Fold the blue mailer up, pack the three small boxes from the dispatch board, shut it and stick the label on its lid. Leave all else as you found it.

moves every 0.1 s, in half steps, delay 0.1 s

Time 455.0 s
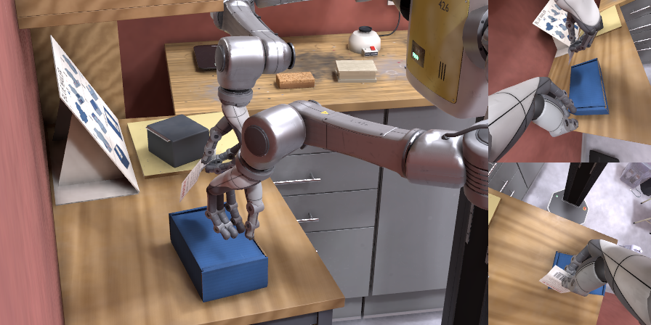C529 R478684581432573496573568504000t517543634i525555635m506556634r488551631e488623663 L492689531509599493572489431009t517462634i525437635m506436635r489435631e583628477

R509504459499462502500t499511496 L465508518518528517500t500495498i500503499m500502499r500503500
R509504462499464502500t499511496 L467508519516528516500t500502501i500500501m500501501r500501500
R506504467499470502500t499511496 L472506519515524515500t499500500i500500501m499500500r500502500
R505502482499482502500t499511496 L483502514510514510500t500491497i499505498m500502499
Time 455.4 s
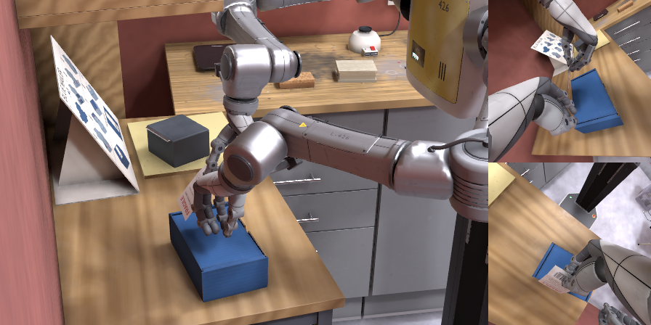C529 R479685571435573478569569523000t517543634i525555635m506556634r488551631e489623658 L484691535497600506556507417005t517459634i525439635m506437635r489438631e579634480

Rt499511496 Lt500501501i500501500m500502500
Rt499511496 Lt500497499i500503499m500502500
Rt498511496 L504498502t500491497i499507498m500503499
R501498503t498511496 Lt499503501i500498500m501500500
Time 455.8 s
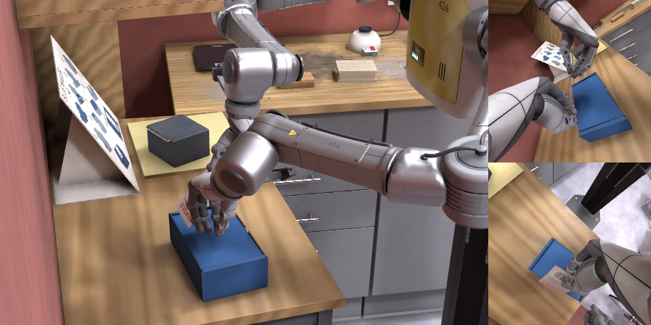C529 R480685569436572474567569527000t517543634i525555635m506556634r488551631e489623657 L482692536494599509552511416000t518456633i525442635m506439635r489439631e579635480

Rt498511496 Lm500499501
Rt498511496 Lm500499501
Rt498511496 L502498501
Rt498511496
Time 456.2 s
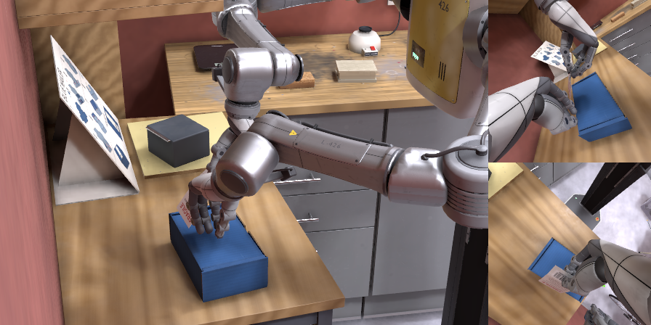C529 R480685569436572474567569526000t517543634i525555635m506556634r488551631e489623657 L482692536494599509552511416004t517460634i525439635m506439635r489439631e579635480

Rt498511496
Rt498511496 L501498503
Rt498511496m500496497
R504510502t498511496 L499502506
R506532501t498511496 L496508512
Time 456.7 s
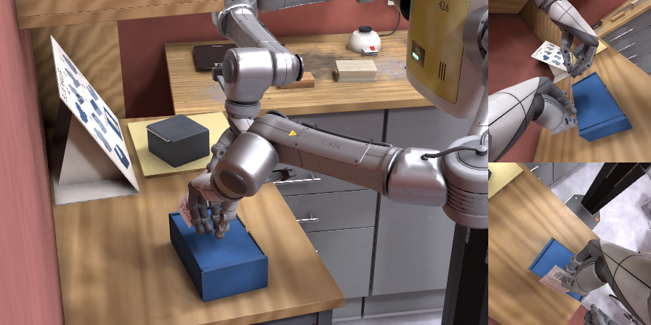C529 R480687568436572474567569526000t517543634i525555635m507556634r488551631e489624657 L482692536494599509552511416004t517460634i525439635m506439635r489439631e578636481

R511546501t498511496 L492514519
R515546506t498511496m499496498 L488518523502502501500
R519544508500502500500t498511496 L487520525504502502500
R520540509t498511496 L488520523
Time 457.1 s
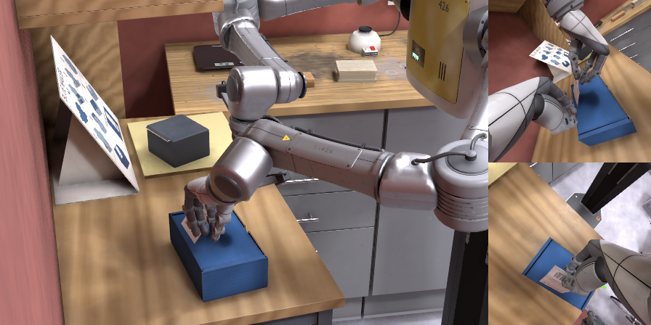C529 R482697569436572475567569526000t517543634i525555635m506556634r488551631e490630657 L479696540494599511552513415004t517460634i525439635m506439635r489439631e575639483

R520534509499500502500t498511496 L491518520501500503500e482512513
R518530510t498511496 L493514517501500503500
R514528508t498511496 L495508513
R514526508499500502500t498511496 L500502509
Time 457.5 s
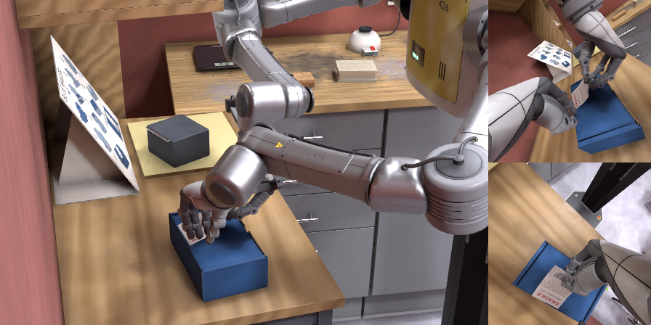C529 R486705570435572475567570526000t517543634i525555635m506556634r488551631e491635657 L477700543493599512551514415004t517460634i525439635m506439635r489439631e573641485

R511518506t498511496
R506508506t498511496
Rt497511496
Rt497511496
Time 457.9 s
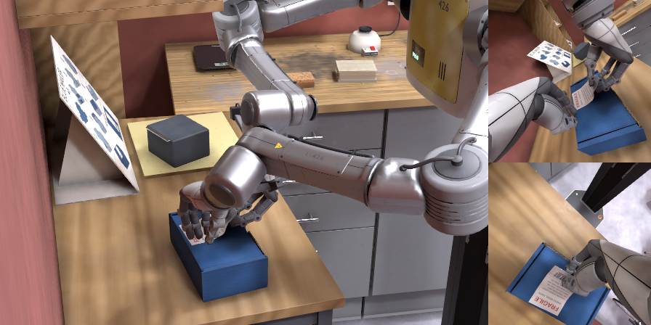C529 R487707571435571474566570526000t517543634i525555635m506556634r488551631e492637657 L477700543492599512551514415004t517460634i525439635m506439635r489439631e573641485

R501498503t497511496
Rt497511496
Rt497511496
R500498504t497511496
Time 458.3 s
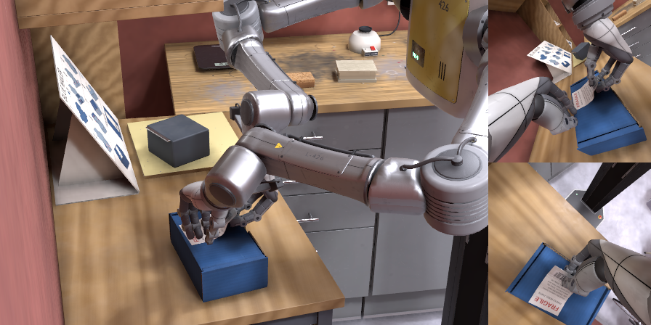C529 R487707571435571475566570526000t517543634i525555635m506556634r488551631e492637657 L477700543493599512551514415004t517460634i525439635m506439635r489439631e573641485

Rt497511496 L503496504
Rt497511496
Rt497511496
Rt497511496 L501498503
Rt497511496 L500498504
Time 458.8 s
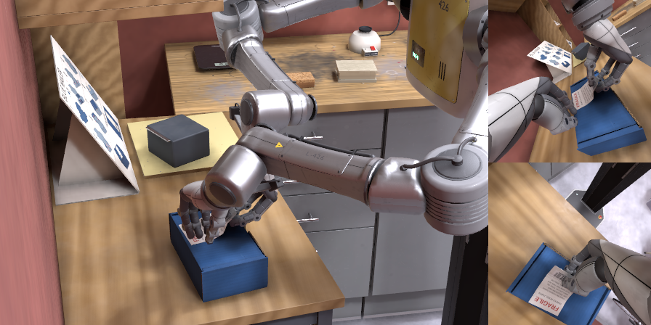C529 R487707571435571474566570526000t517543634i525555635m506556634r488551631e492637658 L477700543492599512551514415004t517460634i525439635m506439635r489439631e573641485

R502498501500502500500t497511496 L495500518
R503498499500506500500t497511496 L489504533
R504498497499508502500t497511496 L483508548
R504498497499506502500t497511496 L478510557
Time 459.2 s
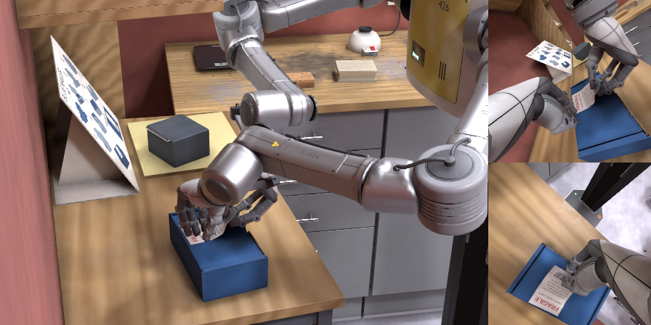C529 R487707570433571477567571523000t517543634i525555635m506556634r488551631e492637656 L474701551493599512551514415004t517460634i525439635m506439635r489439631e569643487

Rt496511496 L477510560
Rt496511496 L478510557
Rt496511496 L483508548
Rt496511496 L487506536
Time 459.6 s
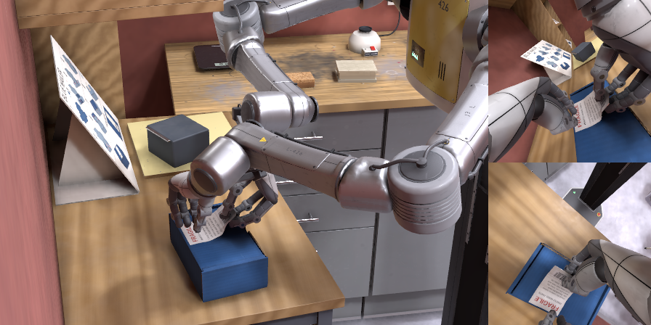C529 R487707570433571478567571522000t517543634i525555635m506556634r488551631e492637656 L469704562493599512551514415004t517460634i525439635m506439635r489439631e562646493

Rt496511496 L495502522
Rt496511496
Rt496511496 L503498504
Rt496511496
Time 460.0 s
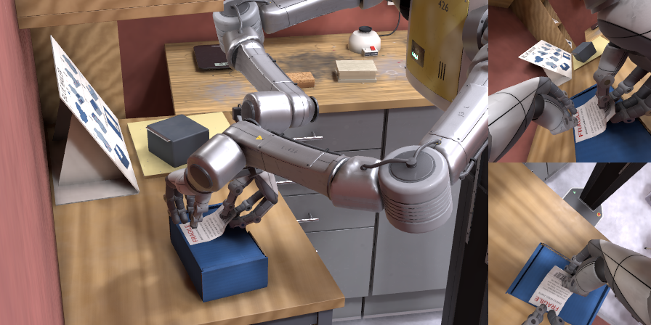C529 R487707570433571478567571522000t517543634i525555635m506556634r488551631e492637656 L469704563493599512551514415004t517460634i525439635m506439635r489439631e561647495

Rt496511496 L501500503
Rt496511496 L500508504
Rt496511496 L501516507
Rt496511496 L501518507
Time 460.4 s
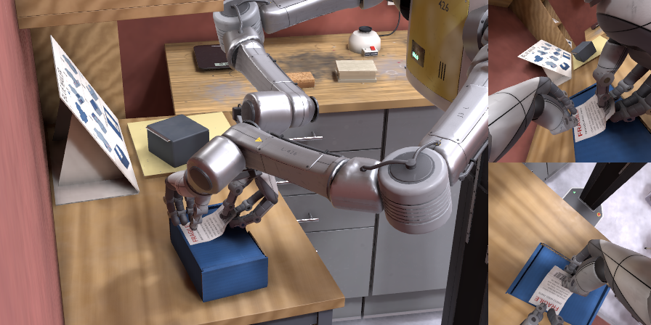C529 R487707570433571478567571522000t517543634i525555635m506556634r488551631e492637656 L468707564493599512551514415004t517460634i525439635m506439635r489439631e560648496

Rt496511496 L501516507
Rt496511496 L502514505e493504508
Rt496511496 L501512503
Rt496511496 L502514501
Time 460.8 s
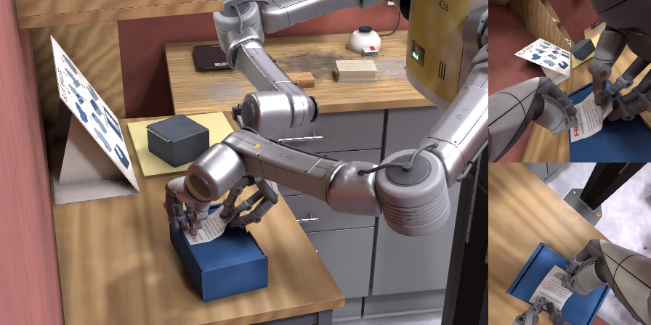C529 R487707570433571478567571522000t517543634i525555635m506556634r488551631e492637656 L468709564492599512551514415003t517459634i525439635m506439635r489439631e560649496

Rt497508497i499495498m500497499 L501518503
Rt499503499i500498499m500499499
Rt500499500i500501500m500501500 Lt499503501
Rr500501500
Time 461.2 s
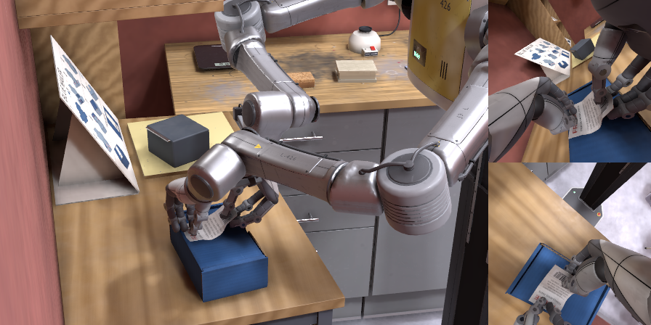C529 R487707570433571477567571522000t517542634i526556635m506557634r488551631e492637656 L468709564492599511552514415002t517457634i525439635m506439635r489439631e560649497

Rt500499500i500501500m500501500r500502500 Lt499504501
Rt500499500i500501500m500501500r500502500
Rt500497500i500503500m500503500r500504500 Lt499505502
Rt499494500i501510500m500507500r500508500
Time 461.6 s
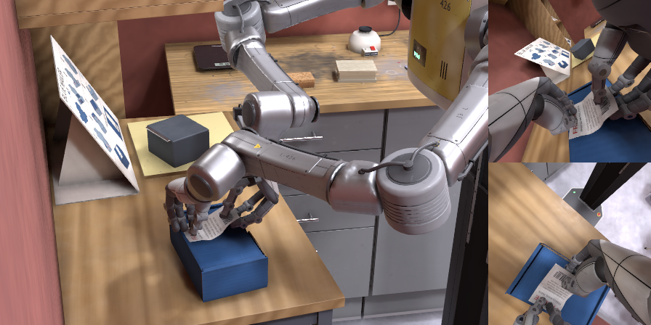C529 R487707570433571477567571522002t517540634i525557635m506559634r488554631e492637656 L468709564493599511552513415003t517458634i525439635m506439635r489439631e559649497

Rt499492500i501516500m500510501r500514501 Lt499505502
Ri500515499m500508501r500509500 Lt499506502
Ri499511499m500505501r500508500
Ri498508499m500502500
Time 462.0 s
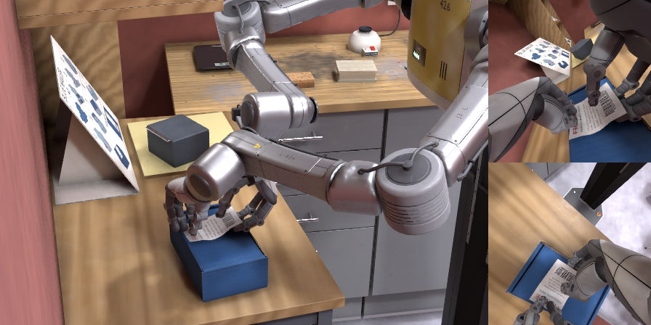C529 R486707570433570477567571522022t516533634i525572634m506570635r488568631e492637656 L468709564493599511552513415003t517458634i525439635m506439635r489439631e559649497

Rt500499500i498506500 Lt499507501
Ri500499501
Ri501494501 Lt499507502
Ri501494501m500499500
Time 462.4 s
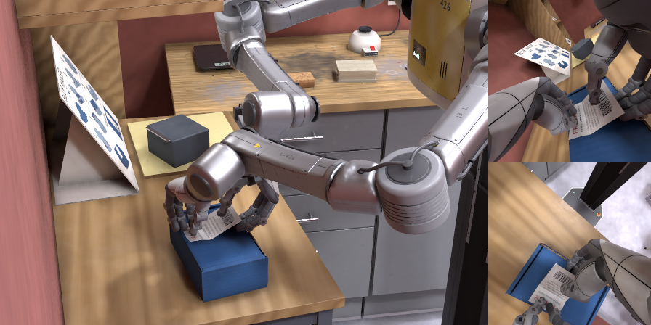C529 R487706570433571477567571522023t516532634i524573635m506571635r488569631e492637656 L468709564493599511552514415003t517459634i525439635m506439635r489439631e559649497

Ri500496500
Ri500498500 Lt499508502
hold
hold
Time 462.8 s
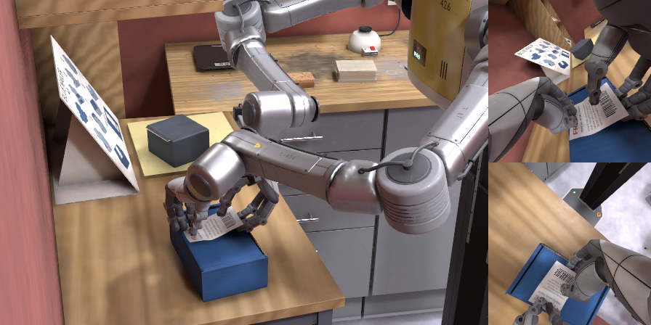C529 R487707570433571477567571522021t516532634i525569635m506570635r488569631e492637656 L468709564493599511552514415003t517459634i525439635m506439635r489439631e559649497

R497500501
Lt498509502
R499500502
hold
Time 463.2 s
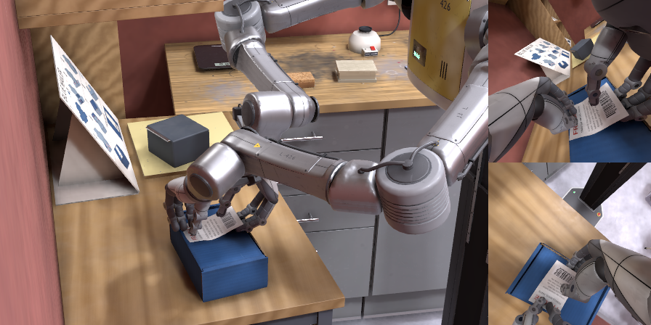C529 R487707570433571477567571522021t516532634i525569635m506570635r488569631e492637656 L468709564492599511552514415003t517459634i525439635m506439635r489439631e559649497

hold
R510498507t500498500i500502500m500501500r500502500 L504516502
R521496511t500497500i500503500m500502500r500503500 L504512502
R527496513t499497500i500504500m500503500r500504500 Lt498510502
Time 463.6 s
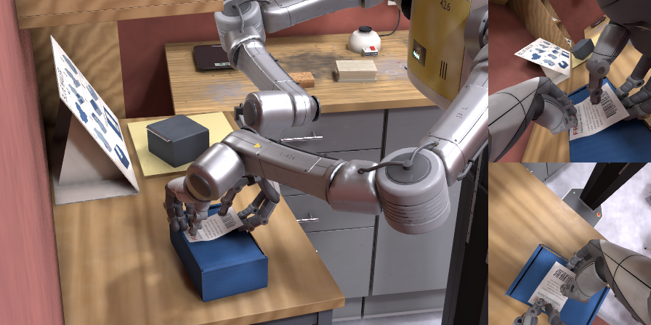C529 R490706571433571477567571522025t515530634i525571635m506571635r488572631e492637656 L468709564493599511552514415004t517459634i525439635m506439635r489439631e559649497

R527496513i500502500r500502500
R527496513t499497500i500503500m500503500r500503500
R526496512501500498500t500498500i500501500
R511498508502500496500t499496500i500504500m500504500r500504500
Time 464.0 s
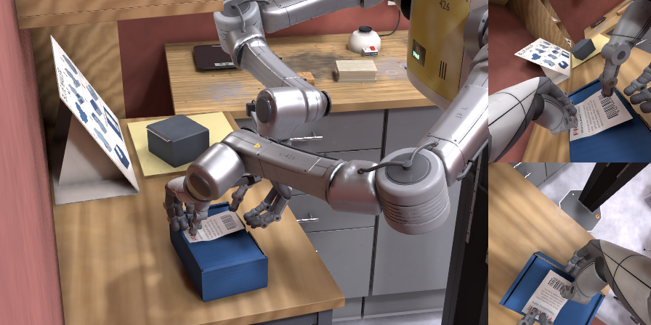C529 R495706573434571478568570523031t515527634i525574635m506574635r488575631e492638658 L468709564492599512551514415004t517459634i525439635m506439635r489439631e560649497

R494500506502500492500t500498500i500502500m500502500r500502500
R486502504502500492500t499495500i500505500m500504500r500504500 Lt498510502
R486504504502500492500t500498500i500501500m500502500r500501500
R489504503502500492500t499496500i500504500m500504500r500504500
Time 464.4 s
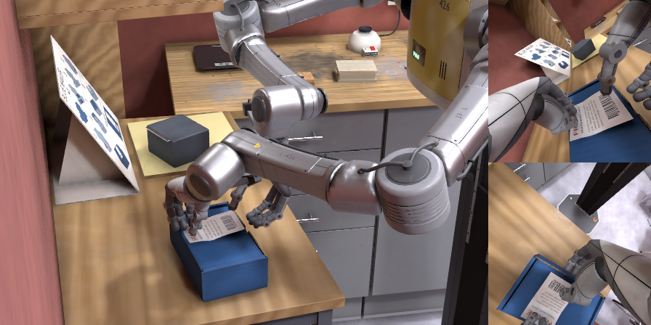C529 R493706574437575479571566524039t514523634i525578635m506578635r488579631e492637658 L468709564492599512551514415004t517459634i525439635m506439635r489439631e560649497

R489502503503498490500t500498500i500501500m500502500r500502500
R489504503505498491500t499495500i500505500m500504500r500505500
R488506501504500493500t500498500i500501500m500501500r500501500
R491508500502500492500t499496500i500504500m500504500r500504500
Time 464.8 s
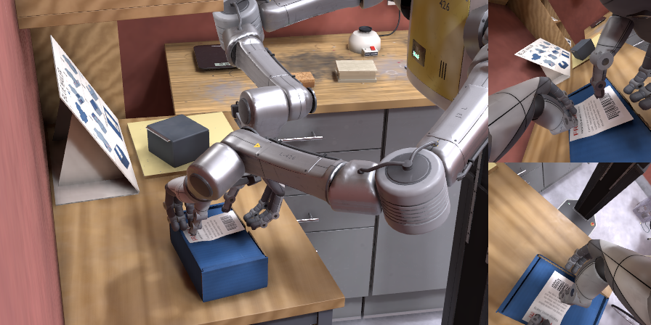C529 R491708574442579480575561526046t513519634i525582635m506582635r488583631e492637658 L468709564492599512551514415004t517460634i525439635m506439635r489439631e560649497

R493510501502500492500t500499500i500501500m500502500r500501500
R493510501502500492500t499496500i500505500m500505500r500504500
R493508501502498492500t500499500i500501500m500501500r501501500
R491508500502498492500t499496500i500504500m500504500r501504500
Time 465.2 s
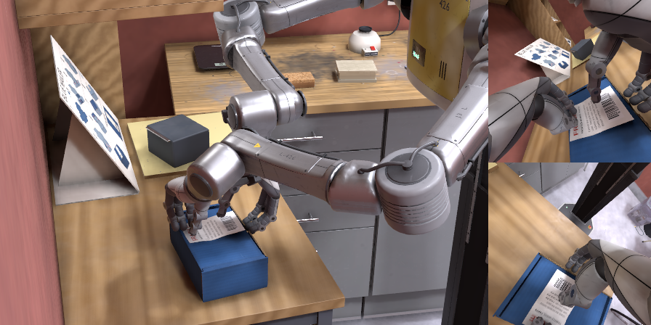C529 R489710574448583481578556527053t513517634i525585635m506586635r488586631e492638657 L468709564492599512551514415004t517459634i525439635m506439635r489439631e560649497

R492510498502500492500t500498500i500501500m500501500r500502500
R494510499504500493500t499495500i500504500m500504500r500505500
R494510499504500493500t499493500i500507500m500506500r500507500 Lt498510502
R496512500t499493500i500508500m500508500r500507500
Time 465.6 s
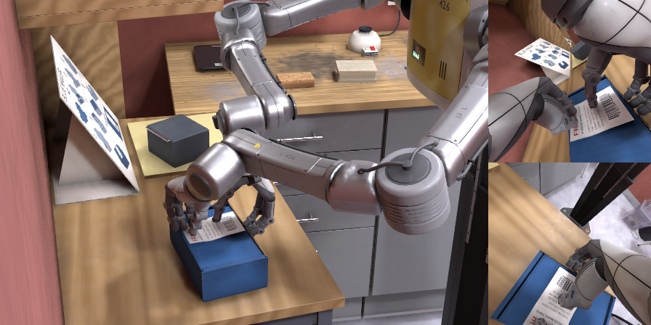C529 R488713573453587483581550529062t512511634i525590635m506590635r489591631e493639655 L468709564492599512551514415004t517460634i525439635m506439635r489439631e560649497

R499514502t499495500m500505500e502502496 Lt498511502
R501514503r500502500
R499514502
R499516502
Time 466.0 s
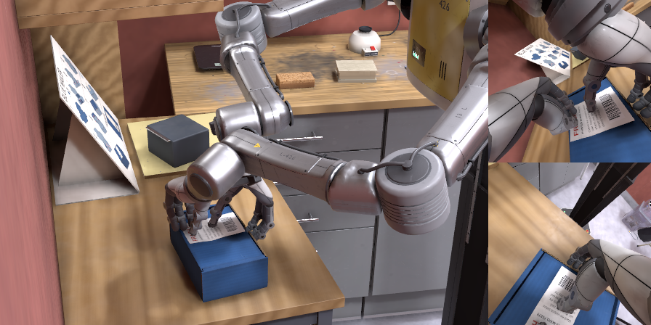C529 R488716573453587484582550529073t511506634i525595635m506595635r489596631e493640655 L468709564492599512551514415005t517460634i525439635m506439635r489439631e560649497

R504514502
R512512507
R521510511t501504500
R526508512
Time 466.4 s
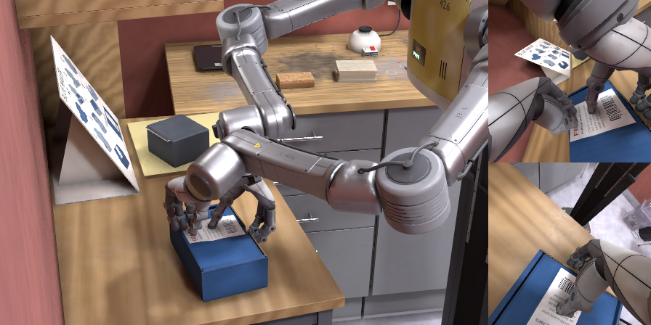C529 R490717574452586483581551528079t510500633i525595635m506595635r489596631e493641656 L468709564492599512551514415005t517460634i525439635m506439635r489439631e560649497

R529506513t502510500
R529506513t502511500 Lt498510502
R526506514t502511500 L504512500
R526506514t502510501 L513512505
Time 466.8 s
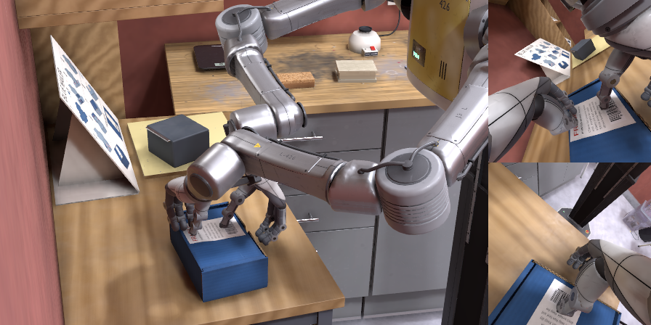C529 R495718576452586483581551529075t511503633i525595635m506595635r489596631e493642658 L468709564492599512551514415004t517460634i525439635m506439635r489439631e560649497

R526506512 L523512508
R519506508t502511501 L531512510
Rt502513501 L533512511
R504504505t502514501 L532512513
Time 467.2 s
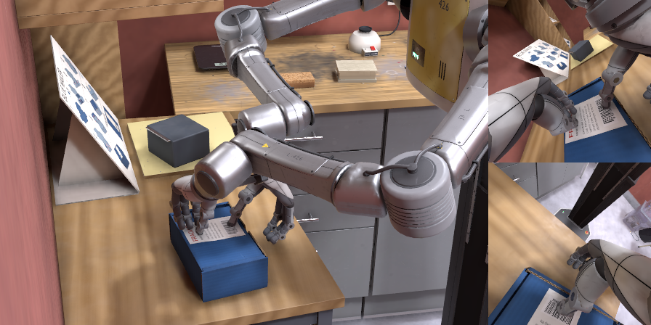C529 R498718578452586483581551529077t511502633i525595635m506595635r489596631e493643659 L472709566492599511551514415006t517461634i525439635m506439635r489439631e562650495

Rt502515501 L529512513t499508502
Rt502515500 L520512509t499507502
Rt503516500 Lt499506501
Rt503516500 Lt499505501
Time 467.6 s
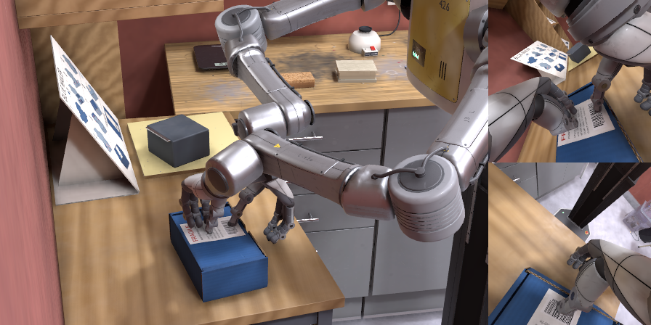C529 R498718577452586483581551529075t511504634i525595635m506595635r489596631e493643659 L475709567492599511551514415007t516462635i525439635m506439635r489439631e564650494

Rt503516500 Lt499505501
Rt503517500 L501498503500500500500t499504501
hold
Rt503517500 Lt500502501
Lt500499500
Rt503518500 L501498503t500498500
Lt501497499
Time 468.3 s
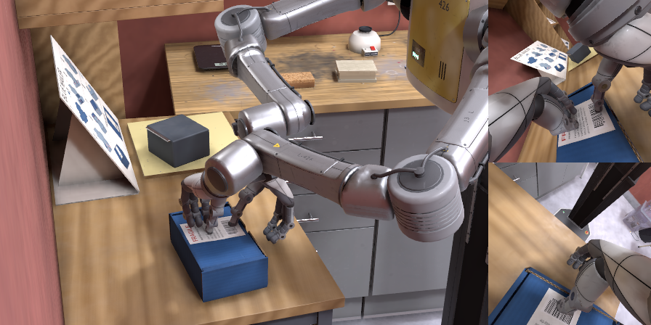C529 R498718577452586483581551529074t511505634i525595635m506595635r489596631e493642659 L475709567492599511551514415009t516464636i525439635m506439635r489439631e564650494

Rt503518500 Lt501496499
hold
Rt503519500 Lm500499500r500499500
R502506513 L504504502498502499500t500502500i500498501m500497500r500497500
R498506521 L505512503496504498500t500500499i500500501m500499500r500499500
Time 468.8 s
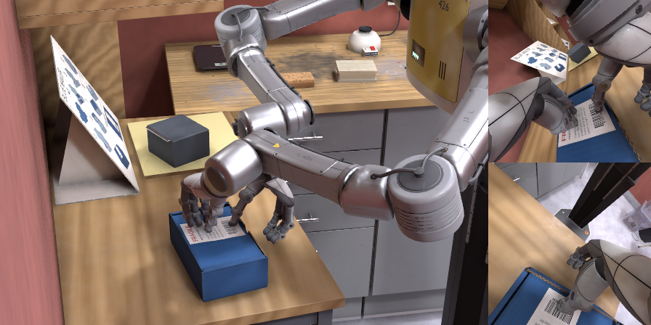C529 R498717578452586483581551529073t511506634i525595635m506595635r489596631e493642659 L475709567492599511551514415005t517460635i525439635m506439635r489438631e564650494

R494508528502500496500t503518500 L505512503497504496500t499504500i500497500m500497500r500497500
R491510534 L504510505497506496500t499504500i500499499m500499500r500499500
R489506533 L503510506495506497500t499508501i500496500m500497500r500497500
R486500534t502514500 L502508505495506497500t498509501i500498500m500499500
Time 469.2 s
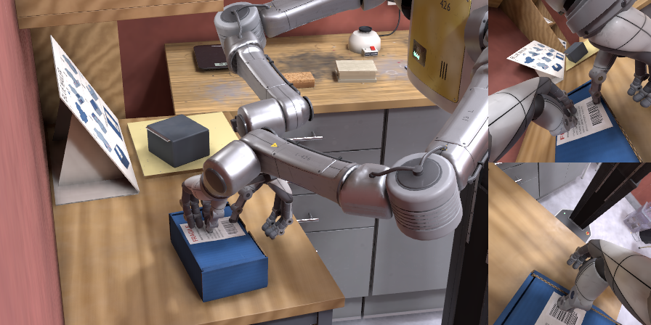C529 R497717583452586482581552529068t512510634i525595635m506595635r489596631e492642664 L476710567494599509548510413007t517459633i525436635m506436635r489435631e562649495

R488492535 L503508504496506495500t498513502i500496500m500496500r500496500
R486482538t502509499 L504508502495506497500t498513502m500497500
R484480542t501504499 L504508502495506497500t497516502i500496500m500496500r500496500
R481484549t500498500 L502508501496506498500t497517503m500497500
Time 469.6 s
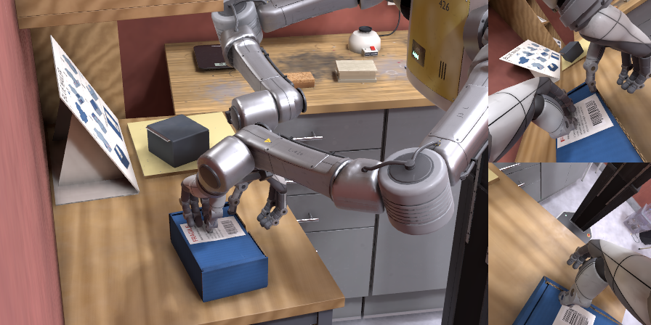C529 R493714591453586483581550529058t514521634i525595635m506595635r489596631e490639672 L476710568497600505544506410014t517463632i525432635m506432635r489431631e560648496

R485498544t498489500 L503508499496506498500t497520502i500496500m500494500r500496500
R489512528t498487500 L504508497495506497500t496523502i500494500m500493500r500494500
R495518513 Lt496522501
R499516506 L504510497498502499500t497518501
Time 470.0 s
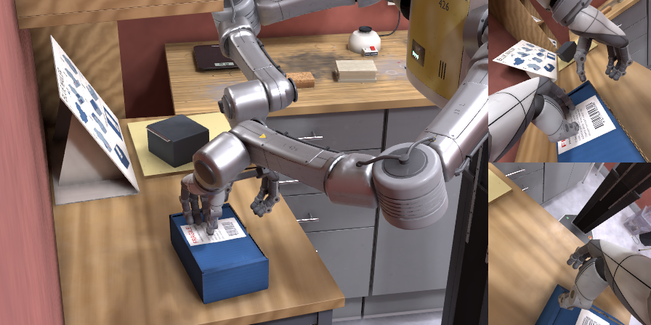C529 R491715597453587483582550529069t512510634i525595635m506595635r489596631e490639678 L476710568498600503541503409032t515474633i525426635m506425635r489425631e558647497

R502514501
R502514501t500499500 Lt498511501
R500510500 Lt498510502
Lt498509502
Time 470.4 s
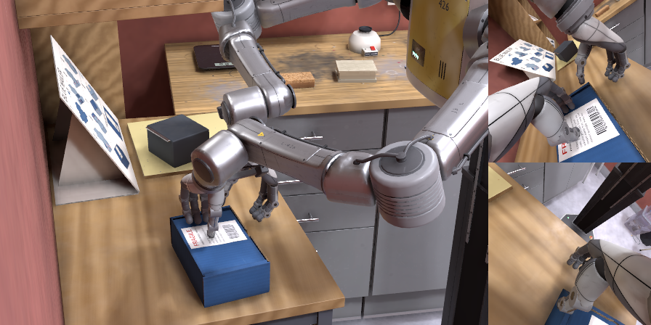C529 R491718598453587483582550529072t511507634i525595635m506595635r489596631e490641678 L476710568498600502540502408039t514479633i525425635m506424635r489424631e558647497

R503500499 L505510496t499508502
Lt499507501
Lt499507501
Lt499506501
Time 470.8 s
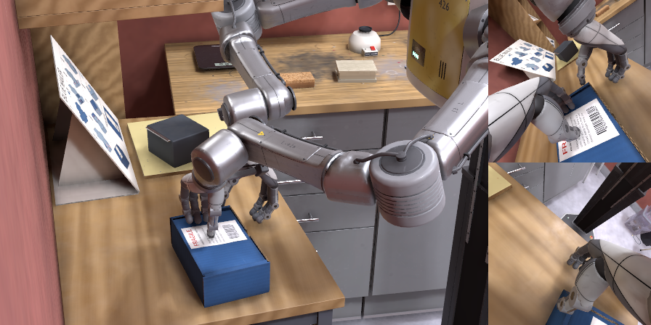C529 R491719597453587483582550529072t511507634i525595635m506595635r489596631e490641678 L476710568499600502540502408037t514478635i525425635m506424635r489424631e558646497

hold
R502498496 Lt499505500
Lt499505500
Lt499504500
hold
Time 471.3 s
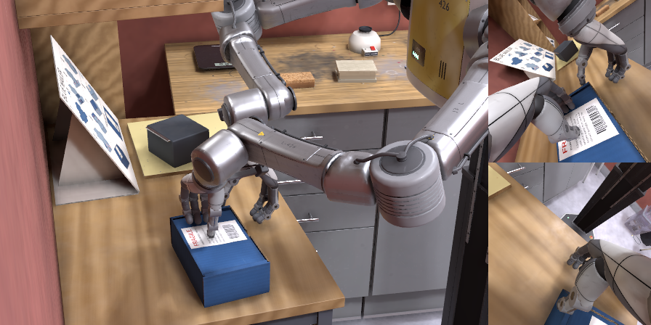C529 R491718597453587483582550529072t511507634i525595635m506595635r489596631e490641678 L476710568499600502540502408036t514477634i525425635m506424635r489424631e558646497

Lt499504500
R502496501 L503508499t499503500
R501486503 L503502499
R500474500 L504496497t500502501
R504474488 L506492494498500499500
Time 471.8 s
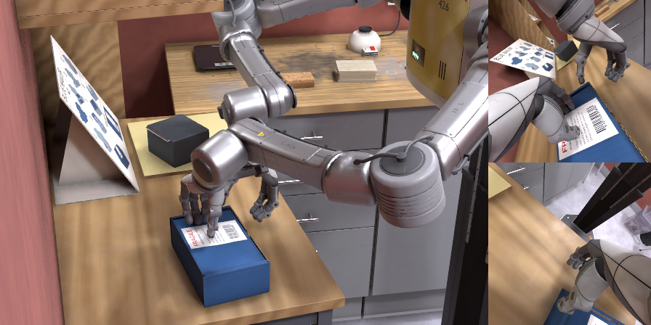C529 R491715596453587483582550529072t511507634i525595635m506595635r489596631e490640678 L476709567499600502540502408038t514479635i525425635m506424635r489424631e558646497

R508484481 L506492489495500497500t500500501
R509498484 L507496488492500498500t501497499
R507508490 L506502489492500498500t501496499
R504516497 L503504495495500497500
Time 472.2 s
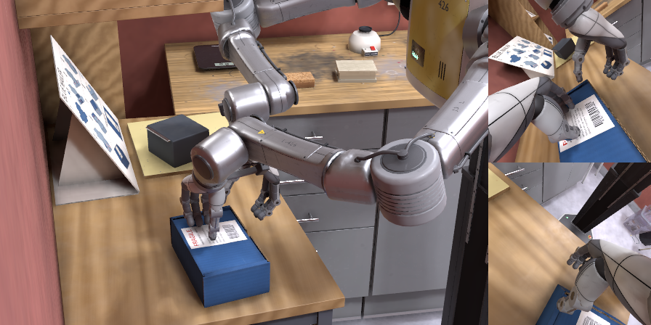C529 R492715593453587483582550529072t511507634i525595635m506595635r489596631e490639675 L477709564501600497540496409035t514475634i525425635m506424635r489424631e558644496

R501516503 L502506501
R501516503 L501508503
R501518503 L502512501i500499500
Lm500499501
